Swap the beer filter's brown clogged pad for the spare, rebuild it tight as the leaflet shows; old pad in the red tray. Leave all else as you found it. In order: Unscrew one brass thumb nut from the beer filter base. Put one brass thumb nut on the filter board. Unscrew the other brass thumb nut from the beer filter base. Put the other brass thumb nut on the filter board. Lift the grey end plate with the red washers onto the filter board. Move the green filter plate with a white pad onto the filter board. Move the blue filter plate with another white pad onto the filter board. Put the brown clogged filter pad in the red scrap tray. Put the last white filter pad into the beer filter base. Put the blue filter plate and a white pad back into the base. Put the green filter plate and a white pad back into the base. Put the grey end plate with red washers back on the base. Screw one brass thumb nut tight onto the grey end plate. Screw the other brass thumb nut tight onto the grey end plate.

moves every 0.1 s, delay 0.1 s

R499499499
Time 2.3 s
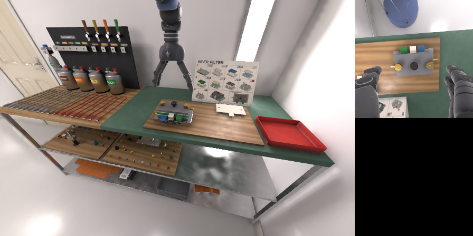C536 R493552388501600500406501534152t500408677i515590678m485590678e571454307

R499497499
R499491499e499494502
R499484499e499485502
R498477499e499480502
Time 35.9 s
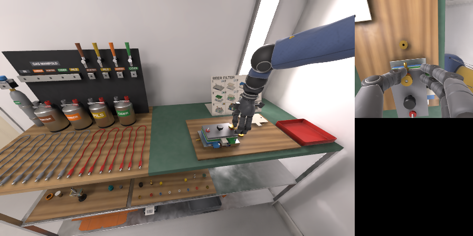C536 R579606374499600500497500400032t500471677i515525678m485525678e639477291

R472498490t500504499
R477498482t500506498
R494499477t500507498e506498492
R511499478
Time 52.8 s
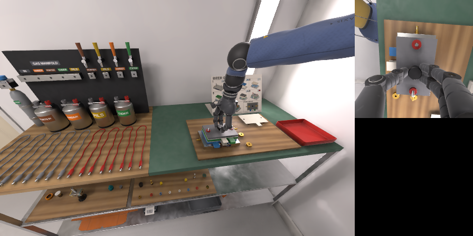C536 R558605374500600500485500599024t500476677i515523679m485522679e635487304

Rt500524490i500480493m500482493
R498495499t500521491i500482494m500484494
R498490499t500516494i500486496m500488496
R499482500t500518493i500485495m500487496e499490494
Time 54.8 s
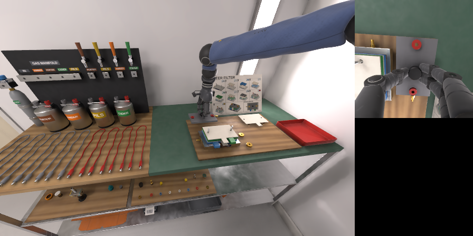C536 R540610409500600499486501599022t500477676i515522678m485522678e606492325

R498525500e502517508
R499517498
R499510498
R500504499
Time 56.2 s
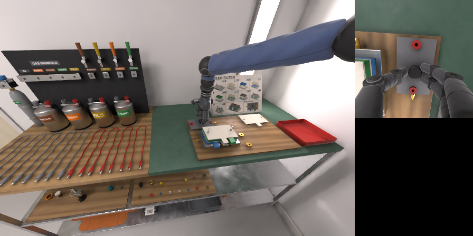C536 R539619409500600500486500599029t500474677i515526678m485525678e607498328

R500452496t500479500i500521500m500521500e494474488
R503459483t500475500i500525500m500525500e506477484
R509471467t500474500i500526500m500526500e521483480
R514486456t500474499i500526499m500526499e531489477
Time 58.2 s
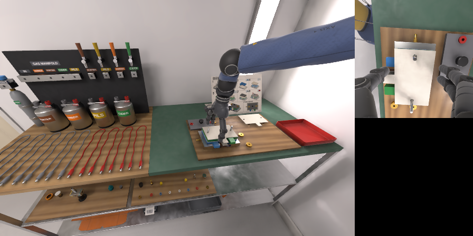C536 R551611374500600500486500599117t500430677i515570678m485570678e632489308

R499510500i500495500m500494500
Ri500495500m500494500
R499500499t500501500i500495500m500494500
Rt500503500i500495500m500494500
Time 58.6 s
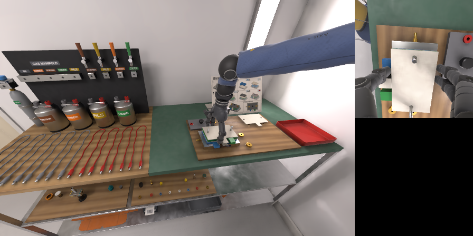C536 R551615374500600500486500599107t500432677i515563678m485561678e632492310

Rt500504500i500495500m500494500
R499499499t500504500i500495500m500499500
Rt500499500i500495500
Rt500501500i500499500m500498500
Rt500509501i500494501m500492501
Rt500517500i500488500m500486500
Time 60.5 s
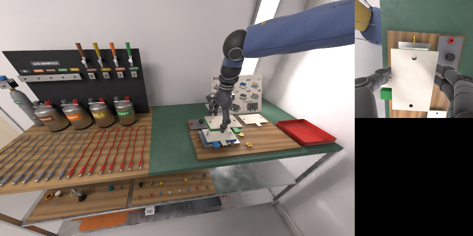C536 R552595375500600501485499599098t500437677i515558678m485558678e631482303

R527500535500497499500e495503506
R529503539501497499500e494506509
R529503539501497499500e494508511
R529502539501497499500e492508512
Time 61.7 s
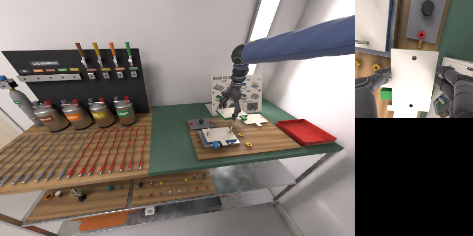C536 R582611415500600499474501597098t500437677i515558678m485558678e624494317

R498529498e504520508
R498519499e502515506
R499511499
R499504499
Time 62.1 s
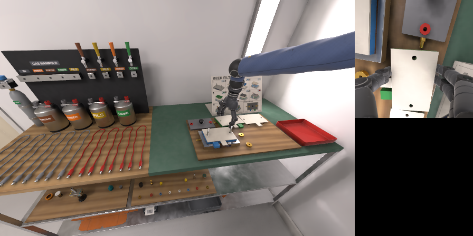C536 R582625414500600499474501597098t500437677i515558678m485558678e626502319

R499500499
hold
hold
Rt500511500i500491500m500491500
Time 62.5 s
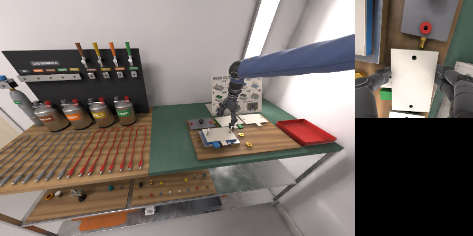C536 R582626415500600500474500597098t500437677i515557678m485557678e627503320

Rt500501500i500500501m500500501
R499498499t500499500i500502500m500502500
R499495500t500498500i500503500m500503500
R498484500t500497500i500504500m500504500
R498469499t500493500i500508500m500508500
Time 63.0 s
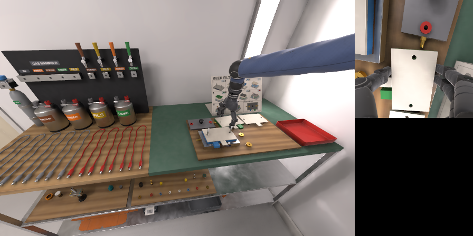C536 R582625414500600500474500597103t500434677i515560678m485560678e627502319

R498456499t500490500i500512500m500512500e493478493
R498449498t500493500e491474491
R494450490500501500500t500497500e495474488
R490458480500502500500
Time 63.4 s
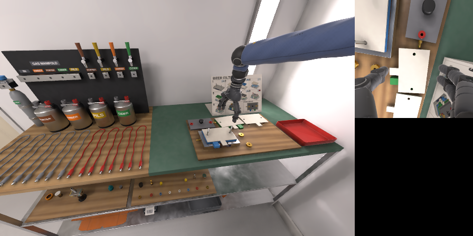C536 R581605413500600500474499597124t500425677i515572678m485572678e625490314

R485474466499503500500m500501500
R481490455499504500500e516492482
R479499451499504500500e518496482
R477500449499504500500e518498483
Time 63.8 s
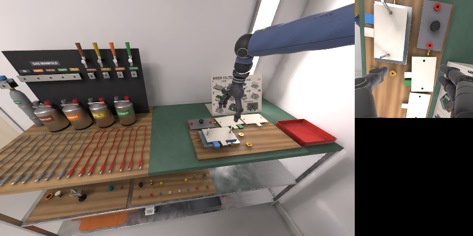C536 R575598398500600501479499598125t500425677i515572678m485573678e630485307

R477501450499504500500e517500486
R478506453499504500500e516503489
R484522467499503500500e512513499
R491536483e509522508
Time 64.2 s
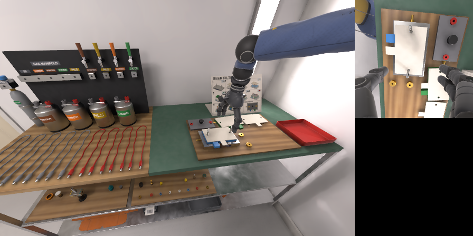C536 R566602378501600501485499599125t500425677i515572678m485573678e638485300

R496535494e506522511
R498524498e504516508
R498511498e503509504
Re502504501
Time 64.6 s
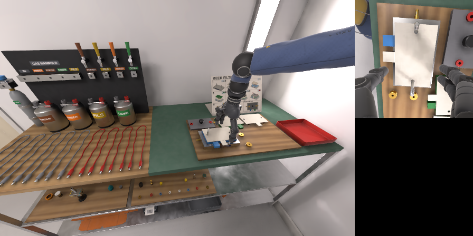C536 R566613376501600500485500599125t500425677i515572678m485573678e639491303

hold
hold
R499506500500501500500t500505500i500497500m500496500
R499513500t500506500i500496500
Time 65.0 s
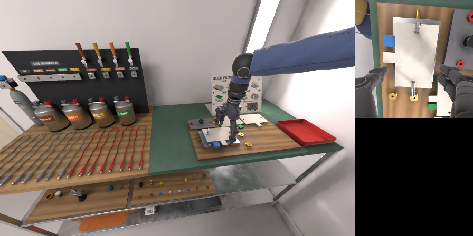C536 R566614376500600500486500599125t500425677i515572678m485573678e639491303

R499514500i500496500m500495500
R499509500i500496500m500495500
R499503499t500502500i500496500m500495500
R499500499t500502500i500496500m500495500
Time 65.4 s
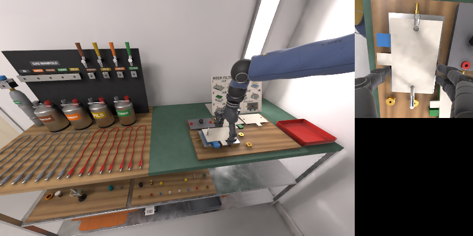C536 R566619376500600500486500599114t500431677i515567678m485567678e640495305

Rt500503500i500496500m500495500
Rt500503500i500495500m500495500
Rt500504500i500495500m500495500
Rt500504500i500495500m500495500
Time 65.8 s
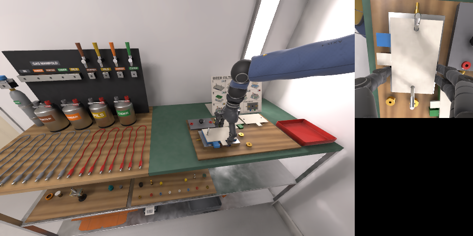C536 R566619376500600500486500599104t500435677i515561678m485561678e640495305

Rt500504500i500495500m500501500
Rt500499500i500500499m500499500
Rt500507500i500495500m500493500
Rt500515500i500489500m500486500
Rt500522500i500483500m500483500
hold
Rt500523499i500482499m500481499
R498497499
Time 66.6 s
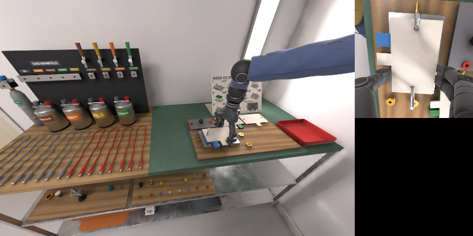C536 R566619376500600500486500599098t500438677i515558678m485558678e640495305

R498494499
R499487499
R499481499e499490494
R498474500e498486493
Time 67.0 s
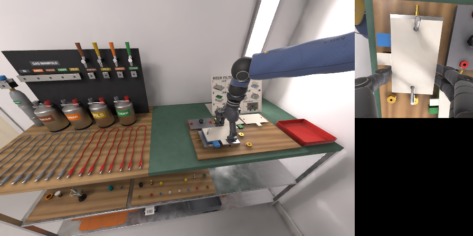C536 R566616376500600500486500599098t500438677i515558678m485558678e640494304

R498469499e498486492
R499466500e498485491
R499467499e497485491
R499471500e498488492
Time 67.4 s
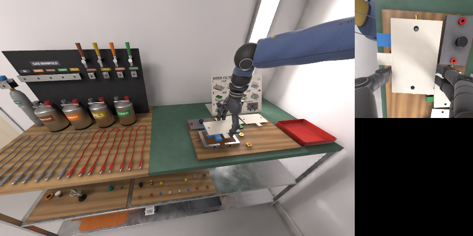C536 R566602376500600500486500599098t500438677i515558678m485558678e638485299

R500476500e499491493
R510482500e505494491
R523486499e511497487
R538494499e519503482
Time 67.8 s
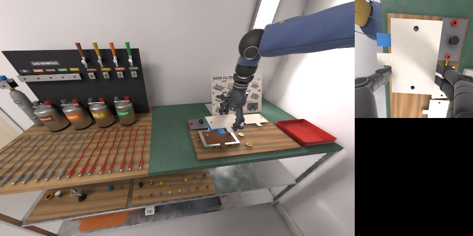C536 R569595376501600500486500599098t500438677i515558678m485558678e639482296

R548500499e523507480
R552503500e524508480
R552503500500500500500e523508480
R551503500e521508481
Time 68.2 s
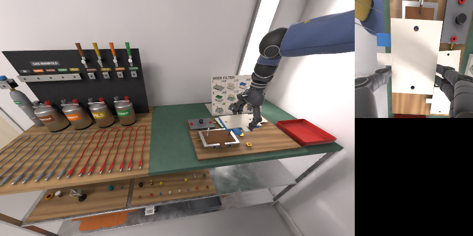C536 R590595376500600500486500599098t500438677i515558678m485558678e647483288

R552503499e519508482
R550508499e518511485
R547516499e517515489
R543526500e516519494
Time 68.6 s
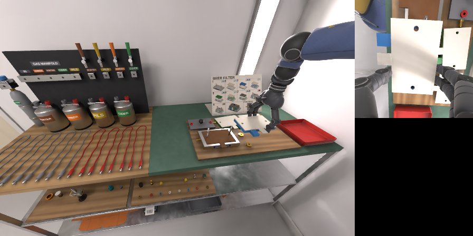C536 R614600377500600500486500599098t500438677i515558678m485558678e658488279

R538533500e516522497
R535537500e515524499
R532537499e514524499
R523533499e511522501
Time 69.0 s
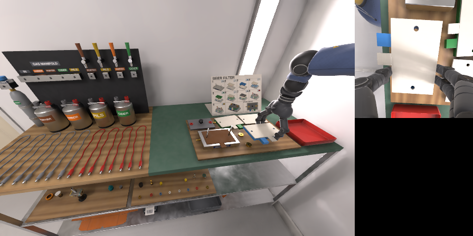C536 R629614377500600499486501599098t500438677i515558678m485558678e662495278

R511528499e507518504
R502521499e504514505
R498512499
R498504499
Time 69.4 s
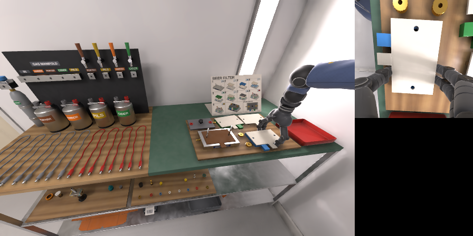C536 R634626377500600500486500599098t500438677i515558678m485558678e665502278

hold
hold
Rt500511500i500491500m500491500
Rt500501500i500500501m500500501
R499498499t500499500i500502500m500502500
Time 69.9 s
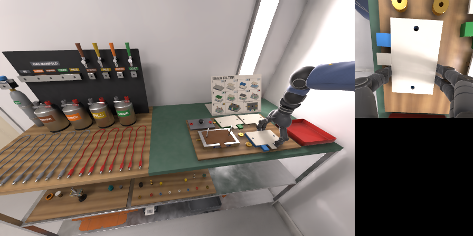C536 R634626377500600501486499599098t500437677i515558678m485558678e666503278

R498495500t500498500i500503500m500503500
R496484500t500497500i500504500m500504500
R492471500t500493500i500508500m500508500
R477466499t500492500i500509500m500510500e491483501
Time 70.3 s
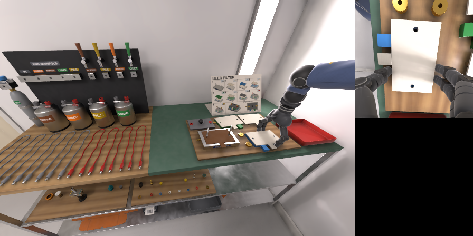C536 R633624377500600500486500599104t500434677i515561678m485561678e666502278

R461468499t500495500m500507500e486482507
R452470500t500499500e484484511
R449470501500499500500e483485512
R450471500i500501500e483485512
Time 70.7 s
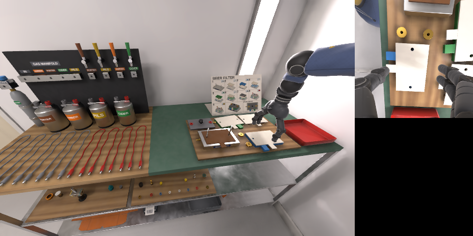C536 R620611377500600501486499599120t500428677i515570678m485570678e661494279

R451472500e483486513
R448478500e481488516
R445486499e481492518
R443493500500500501500e480496521
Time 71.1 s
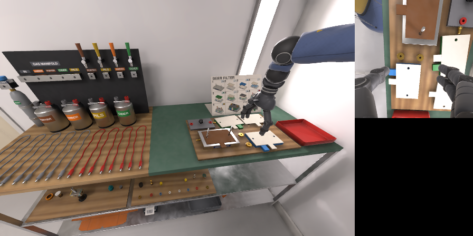C536 R599600377501600501486499599119t500428677i515570678m485570678e653487285

R444497500e480498523
R445501500e478500525
R448506500e480504525
R463522499e488514523
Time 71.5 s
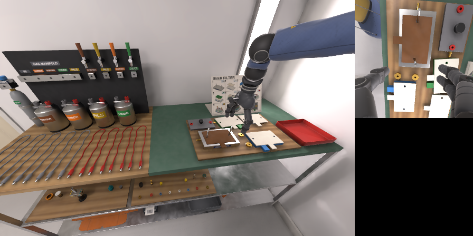C536 R573599377500600501486499599120t500428677i515570678m485570678e640484297

R481536500e498522519
R495537500
R499525500501500500500
R498511498
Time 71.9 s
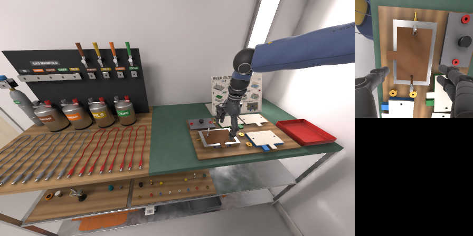C536 R566611377500600501486500599120t500428677i515570678m485570678e639490303

hold
hold
R499499500
hold
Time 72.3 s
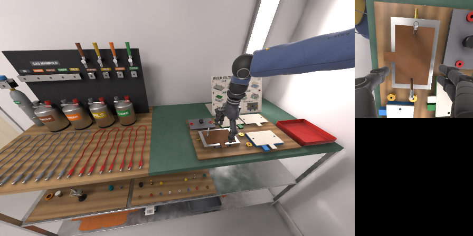C536 R565614377500600501486499599120t500428677i515570678m485570678e640492304

hold
R500506499500501500500t500509500i500492500m500492500
R500512499t500512500i500489500m500489500
R500512499t500511500i500488500m500489500
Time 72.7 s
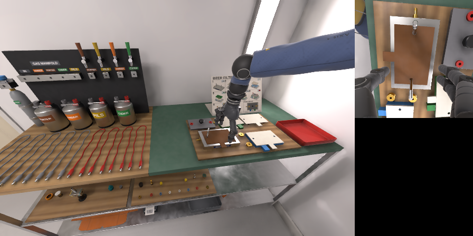C536 R566615377500600501486499599116t500430677i515569678m485569678e640493304

R499508499t500506500i500488500m500488500
R499504499t500504500i500488500m500488500
Rt500504500i500488500m500488500
Rt500507500i500488500m500488500
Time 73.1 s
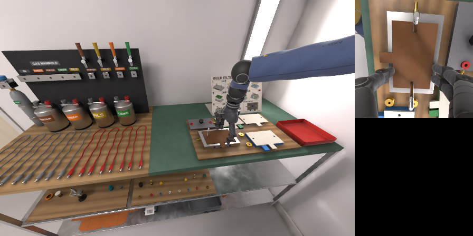C536 R566619377500600501486499599088t500441677i515551678m485552678e640496305

Rt500509500i500488500m500488500
Rt500511500
Rt500512500i500500499m500500499
Rt500502500i500499499m500499499
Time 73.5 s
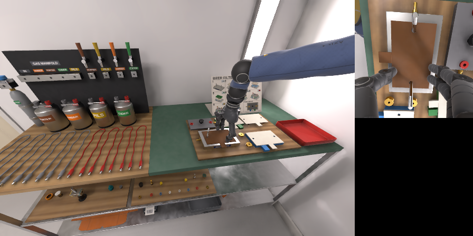C536 R566619377500600502486498599075t500447677i515545679m485545678e641496305

Rt500504499i500496499m500496499
Rt500507499i500492499m500492499
Rt500510499i500490499m500490499
hold
R499499499
R499496499e500497499
R498489499
